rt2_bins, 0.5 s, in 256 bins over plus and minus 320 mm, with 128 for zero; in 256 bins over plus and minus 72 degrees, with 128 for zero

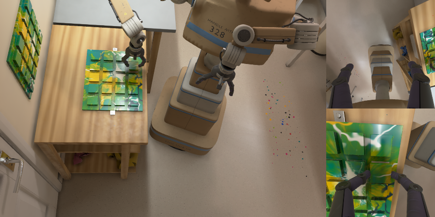R 210 -404 45, 1 0 -100, -35 93 -1, 45, tips 0 -31 146, 0 30 146. L 346 -3 295, 0 0 -100, 0 -100 0, 126, tips 0 75 146, 0 -74 147. Base. Camera 1048 -154 1328, -45 -2 -89, -31 94 14

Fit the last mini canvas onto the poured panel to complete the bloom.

0 129 128 126 128 128 128 194 128 128 128 128 128 128 128 128 128 128 128 128 0 128 128 128 128 128 128 128 128 128
